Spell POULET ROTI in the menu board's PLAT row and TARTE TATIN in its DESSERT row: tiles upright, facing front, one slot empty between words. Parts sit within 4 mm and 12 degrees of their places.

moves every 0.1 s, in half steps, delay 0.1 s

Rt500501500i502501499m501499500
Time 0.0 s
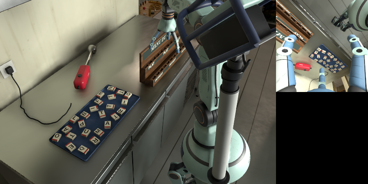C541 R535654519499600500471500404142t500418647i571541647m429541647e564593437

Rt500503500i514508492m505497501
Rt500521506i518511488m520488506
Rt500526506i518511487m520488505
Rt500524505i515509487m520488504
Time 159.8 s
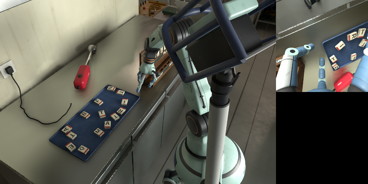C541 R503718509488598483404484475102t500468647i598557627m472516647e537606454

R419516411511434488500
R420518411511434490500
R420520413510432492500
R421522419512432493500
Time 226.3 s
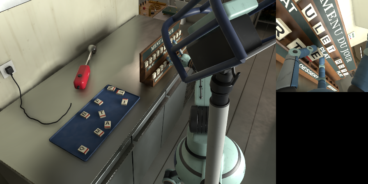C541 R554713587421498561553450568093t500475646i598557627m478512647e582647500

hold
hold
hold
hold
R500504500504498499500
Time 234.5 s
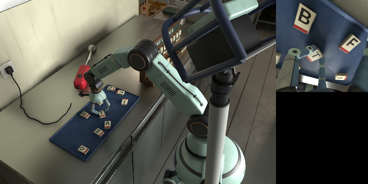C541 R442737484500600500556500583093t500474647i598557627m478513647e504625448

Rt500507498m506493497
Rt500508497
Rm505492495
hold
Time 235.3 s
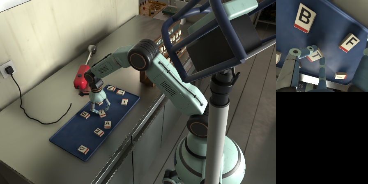C541 R443735484499600500556500583092t500476646i598557626m478514646e505623448

R547438526487496509500
R565422536485496513500
R582412544484498517500
R589410548487500520500
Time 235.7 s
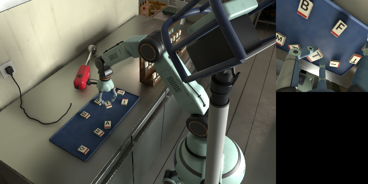C541 R456719491489599491553514583092t500476646i598557627m478514646e519612449

R595412551491502522500
R596420554492502525500
R597426558494504525500
R598434563499506529500
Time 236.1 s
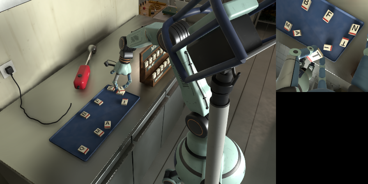C541 R476701503471594485551528581092t500476646i598557627m478514646e536603447

R600442565503506530500
R601450569505508530500
R600458573507508532500
R601468578512508534500
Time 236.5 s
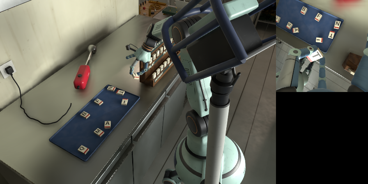C541 R497689517448585491547537580092t500476646i598557626m478514646e548599447

R602478582517508533500
R599488585521508532500
R596498589523508532500
R595508593526508531500
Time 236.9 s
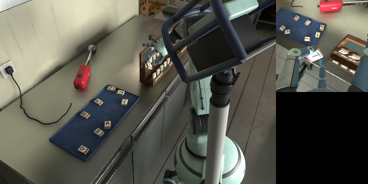C541 R518685536429570506543537583092t500476646i598557626m478514646e557601456

R594516598530508530500
R587522599535508527500
R583528598536506523500
R577536599539506519500
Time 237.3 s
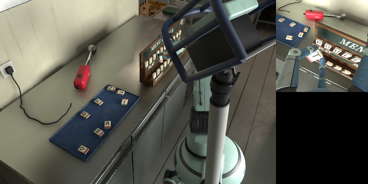C541 R538689558417550524540525588092t500476646i598557626m478514646e569611473

R576542603541508518500
R570544601544508515500
R566546602547506511500
R562550601550506508500
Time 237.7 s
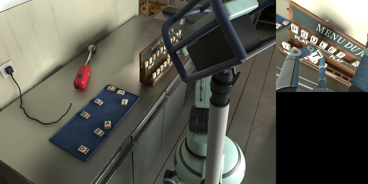C541 R554697581414530541543500590092t500476646i598557626m478514646e581629489

R555552597552506506500
R548552592554506505500
R540550584557506503500
R525542566551506500500
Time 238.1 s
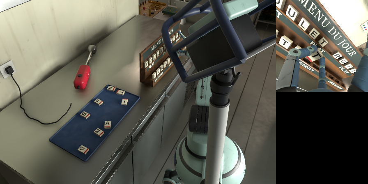C541 R566707600414509551546467582092t500476646i598557626m478514646e590655501

R513534548541506500500
R501522529527504500500
R494514515515500499500
R494506507
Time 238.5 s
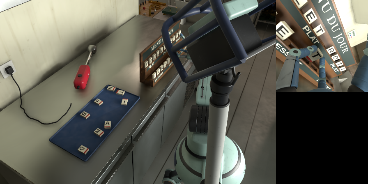C541 R568712608415497553547449572092t500476646i598557627m478514646e593670505

hold
R500500502500502500500
hold
hold
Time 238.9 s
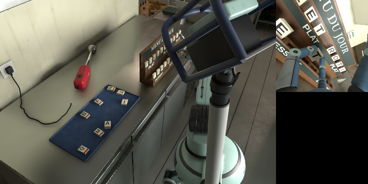C541 R568712608416497554548449572092t500476646i598557627m478514646e592671505

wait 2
R498504500500498498500
R498508500503498497500
R498514500503498497500
R498518500502498499500
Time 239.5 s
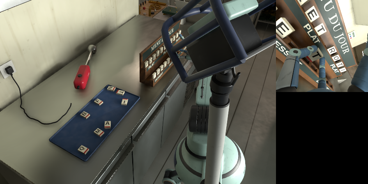C541 R567713608415498553546448572092t500476646i598557626m478514646e592672505

R500522500500498498500
R500522500
R500516500
R500512500
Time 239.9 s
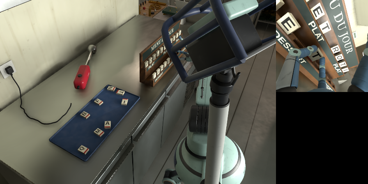C541 R567718608415499552545447572092t500476646i598557626m478514646e593676505

hold
hold
hold
Rt500491500m492505500
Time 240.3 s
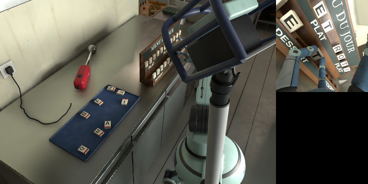C541 R567719608415499552545447572092t500476646i598557627m478514646e593677505

Rt500486499m489506499
Rt500483499m489507499
Rt500495500m495503500
Rt500504501m502499501
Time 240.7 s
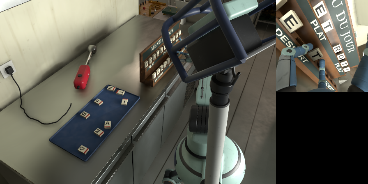C541 R567719608415499552545447572110t500461646i598557626m468520645e593677505

Rt500508501m504497501
Rm504497501
Rt500503500
hold
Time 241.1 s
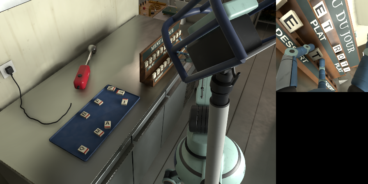C541 R567719608415499552545447572101t500469647i598557627m472517646e593677505

hold
R500486500
R500466500
R500440500
R500424500
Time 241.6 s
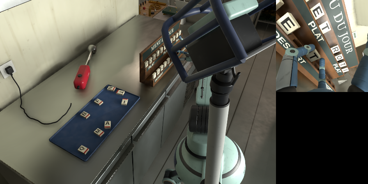C541 R567714608415499552545447572101t500469647i598557627m472516646e592671505

R500434500
R500454500
R500480500
R500494500
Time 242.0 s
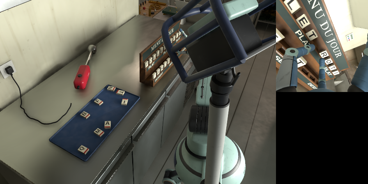C541 R567701608415499552545447572101t500469647i598557626m472516646e592663503

hold
hold
B500499500
B499496500
B498493500
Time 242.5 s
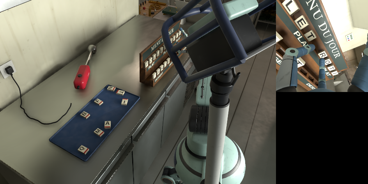C541 R567701608415499552545447572101t500469647i598557627m472516646e592663504

B497489500
B496485500
B495481500
B495478499
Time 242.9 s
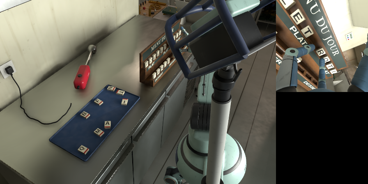C541 R571701614415499552545447572101t500469647i598557626m472516646e595663509

B494475499
B493473500
B492470500
B492467500
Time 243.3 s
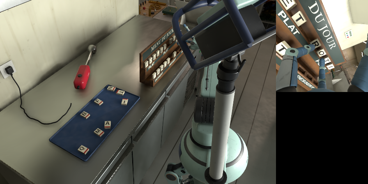C541 R577701624415499552545447572101t500469647i598557626m472516646e602663520

B491465499
B491464499
B490463499
B490462500
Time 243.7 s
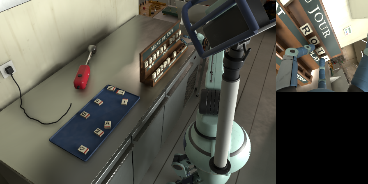C541 R585701636415499552545447572101t500469647i598557626m472516646e608663530

B490462500
B490461500
B490461499
B491462499
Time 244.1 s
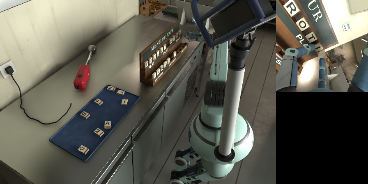C541 R596701653415499552545447572101t500469647i598557626m472516646e620663548

B491463499
B491465500
B491466500
B492468500
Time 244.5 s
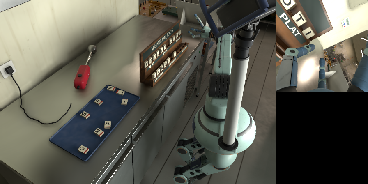C541 R604701666415499553545447572101t500469647i598557626m472516646e628663561

B493471499
B493474499
B494477500
B495480500
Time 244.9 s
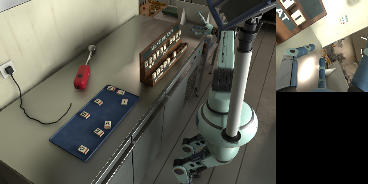C541 R610701675415499553545447572101t500469647i598557626m472516646e633663569

B496483500
B497487500
B498490500
B498494500
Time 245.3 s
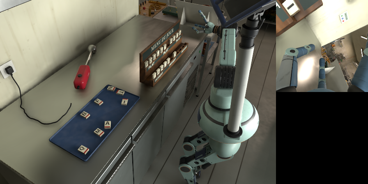C541 R614701682415499553545447572101t500469647i598557627m472516646e638663577

hold
hold
hold
hold
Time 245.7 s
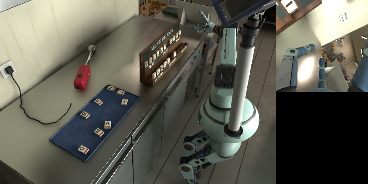C541 R614701682415499553545447572101t500469647i598557626m472516646e638663577

hold
hold
hold
R501498494498500501500
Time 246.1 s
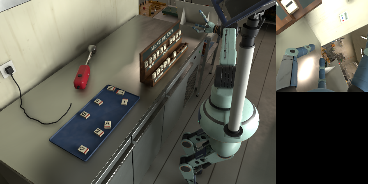C541 R614701682415499553545447572101t500469647i598557626m472516646e638663577

R501498486493502502500
R496496472483502504500
R488492456470500505500
R478486437451496507500
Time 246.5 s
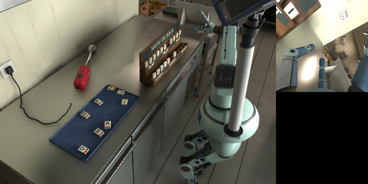C541 R614701676416503554548458577101t500469647i598557627m472516646e637654575

R470484421434494509500
R461480406428494508500
R456480401433496507500
R449478393435496505500
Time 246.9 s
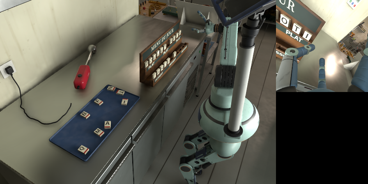C541 R606697657414522545547502588101t500469647i598557627m472516646e631633565

R446478388437496504500
R445478388438496500500
R441478385439496498500
R439478385442496494500
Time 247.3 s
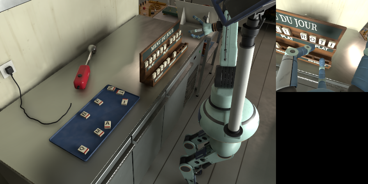C541 R594693633413538531546541579101t500469647i598557627m472516646e622615552

R437478384445496491500
R435478384447496487500
R433478383450496486500
R433480385453494481500
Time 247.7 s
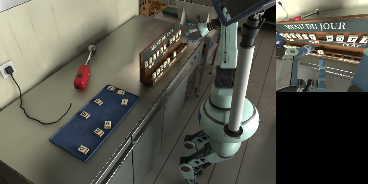C541 R580689607416553512549565558101t500469647i598557627m472516646e611603535

R430482387456492477500
R428482386461492474500
R427484386463490473500
R424488387468488470500
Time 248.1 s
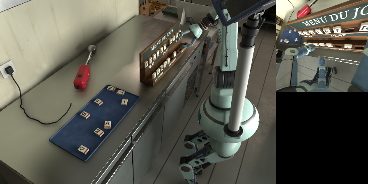C541 R565686582427568491559569541101t500469647i598557627m472516646e602596516

R423490391473486469500
R422492395479482468500
R421496399483480467500
R423500401487480468500
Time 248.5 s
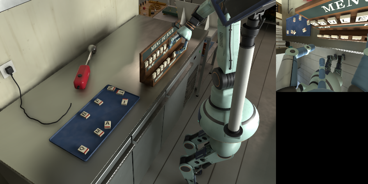C541 R551686561444579473569562537101t500469647i598557627m472516646e599594505

R422502403491480469500
R421504407495478470500
R419506411498478473500
R417512410500480473500
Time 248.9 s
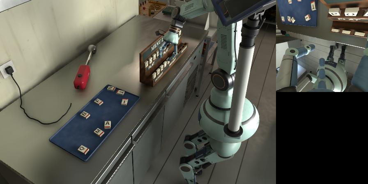C541 R533687537472588461576545547101t500469647i598557627m472516646e596593499

R415516410504480474500
R411520407508482477500
R411522409511486480500
R411526409512488482500
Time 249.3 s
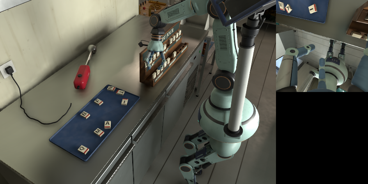C541 R516691518494593464577527558101t500469647i598557627m472516646e587596501

R407530408514490485500
R403538407517494488500
R401542408521498491500
R401548408520502494500
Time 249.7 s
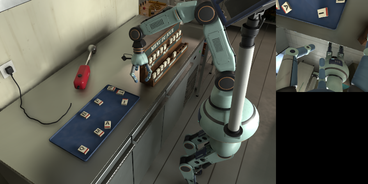C541 R496699499506597477576511564101t500469647i598557626m472516646e570603499

R400552410521506499500
R401556415522512501500
R402560419523518506500
R404566421522518509500
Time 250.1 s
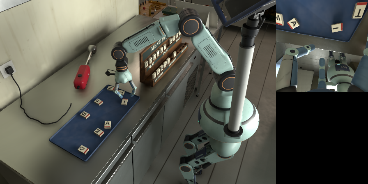C541 R475711481506600493581499559101t500469647i598557626m472516646e551615490

R409568427516512510500
R420564440508506508500
R435558456502500507500
R459542474499498506500
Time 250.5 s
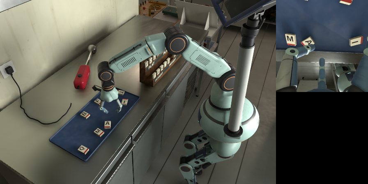C541 R459724468502600501584498554101t500469647i598557627m472516646e537631481

R479526487
R491512494
R496506499
hold
